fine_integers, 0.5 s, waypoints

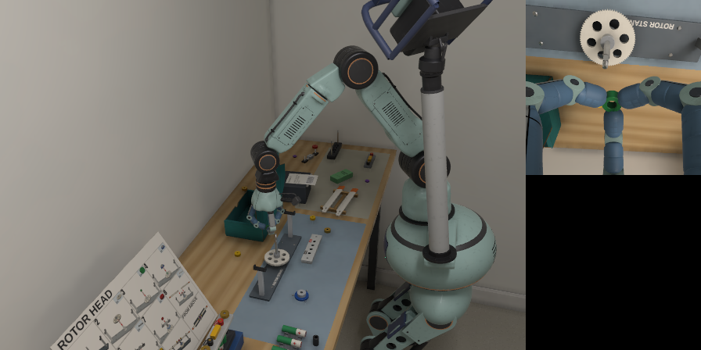R 398 217 143, 1 1 -100, 43 90 1, 12, tips 0 -15 131, 12 7 130, -12 7 130. Base. Camera -74 1405 1040, 33 -81 -48, -94 -34 -6
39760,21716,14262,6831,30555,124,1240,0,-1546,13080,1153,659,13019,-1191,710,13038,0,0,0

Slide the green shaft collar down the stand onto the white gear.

37846,20762,13503,6764,30626,19,0,0,-1228,12909,724,417,12721,-691,438,12755,2,3,0
